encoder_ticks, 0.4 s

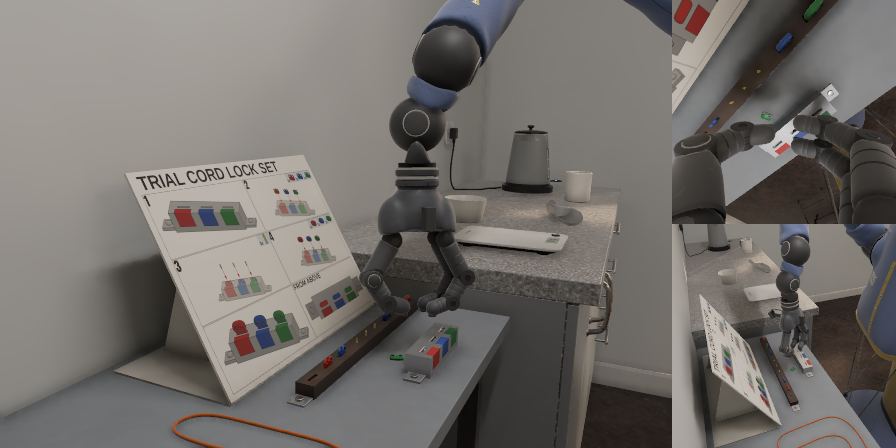R joints 135 -1 -123 123 -35 24 -25, 493 162 62, -8 6 -100, -53 -85 -1, 19, tips 0 -22 158, 15 20 160, -15 20 160. Torso joints 516. Camera 47 806 334, 67 -72 -18, -73 -69 1
3579,2036,652,3443,1655,2323,1758,19,0,-22,158,15,20,160,-15,20,160,516

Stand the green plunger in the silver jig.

3612,1989,634,3427,1681,2335,1450,19,0,-22,159,15,20,160,-15,20,160,516
